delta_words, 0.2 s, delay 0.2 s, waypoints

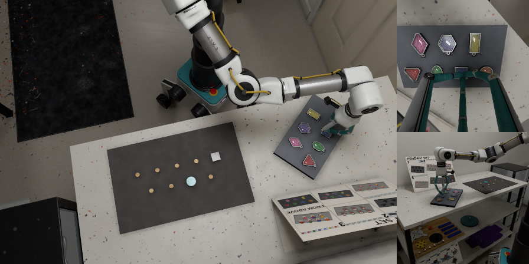R 489 1198 394, -1 100 0, 91 0 40, 0, tips 0 -5 197, 4 2 197, -4 2 197. Base. Camera 1242, -1 95 31, 100 1 0

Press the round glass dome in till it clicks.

R right 35 up 9 away 48 tipaway 0 open 7t500495503i505503503m495503503 B500500500
